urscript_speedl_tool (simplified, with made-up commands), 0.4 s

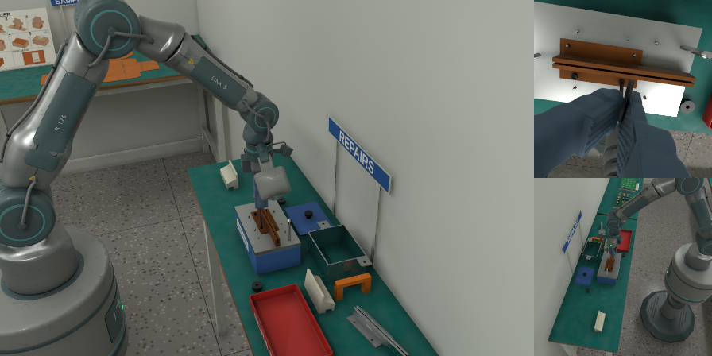R -40 732 1060, -2 100 -1, 15 0 -99, 3. Base. Camera 898, -2 53 85, 100 3 0

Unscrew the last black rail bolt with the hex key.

speedl(in_tool([0.000, 0.000, -0.012, 0.00, 0.00, 0.16]), a=5)
rq_move(255)
set_base([0.000, 0.000, 0.000])
